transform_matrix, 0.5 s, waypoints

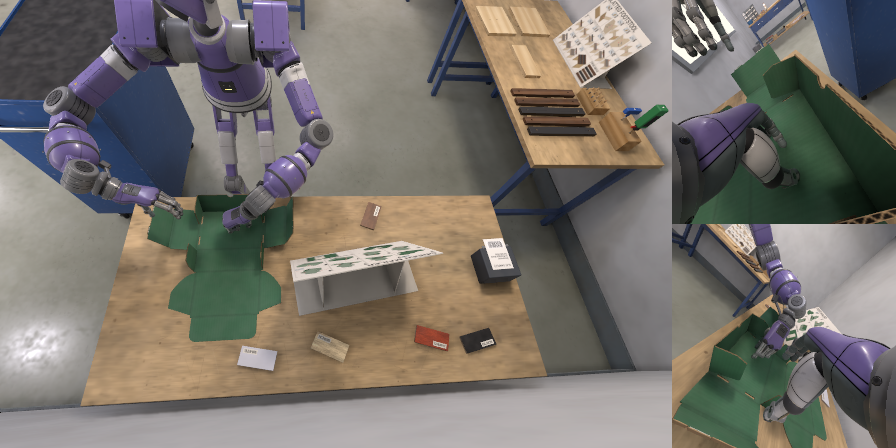R 525 -170 164, 18 25 -95, 3 96 26, 83, tips 15 0 124, 21 94 126, 4 101 126, -13 100 122. L 513 26 16, 0 0 -100, -7 100 0, 25, tips 17 -17 124, 16 -69 124, 7 -44 73, -10 -41 64. Base. Camera 1019 259 1039, -44 10 -89, 8 99 8
right matrix: -0.983 0.030 0.183 0.525 0.077 0.965 0.253 -0.170 -0.169 0.262 -0.950 0.164; gripper: 0.083; thumb: 0.015 0.000 0.124; index: 0.021 0.094 0.126; middle: 0.004 0.101 0.126; ring: -0.013 0.100 0.122
left matrix: -0.998 -0.069 0.003 0.513 -0.069 0.998 0.004 0.026 -0.003 0.004 -1.000 0.016; gripper: 0.025; thumb: 0.017 -0.017 0.124; index: 0.016 -0.069 0.124; middle: 0.007 -0.044 0.073; ring: -0.010 -0.041 0.064
base: 0.000 0.000 0.000

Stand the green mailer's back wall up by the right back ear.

right matrix: -0.993 0.031 0.113 0.573 0.045 0.991 0.124 -0.146 -0.108 0.128 -0.986 0.161; gripper: 0.067; thumb: 0.015 0.007 0.124; index: 0.021 0.086 0.125; middle: 0.004 0.091 0.125; ring: -0.012 0.090 0.122
left matrix: -0.998 -0.066 -0.003 0.511 -0.066 0.998 -0.002 0.027 0.003 -0.002 -1.000 0.000; thumb: 0.015 -0.020 0.124; index: 0.015 -0.075 0.125; ring: -0.010 -0.041 0.065
